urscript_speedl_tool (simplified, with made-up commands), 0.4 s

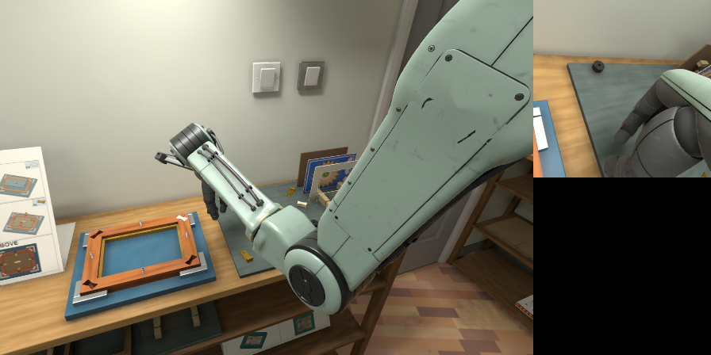R -102 495 628, -4 100 -7, 46 8 89, 7, tips 19 38 149, 21 74 150, 8 53 90, -13 48 80. Base. Camera 588, 3 52 85, 100 -5 0

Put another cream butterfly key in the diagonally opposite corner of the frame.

speedl(in_tool([-0.243, 0.119, -0.015, -0.06, -0.02, -0.34]), a=5)
rq_move(241)
set_thumb([0.000, 0.000, 0.000])
set_index([0.000, 0.000, 0.000])
set_middle([0.000, 0.000, 0.000])
set_ring([0.000, 0.000, 0.000])
set_base([0.000, 0.000, 0.000])
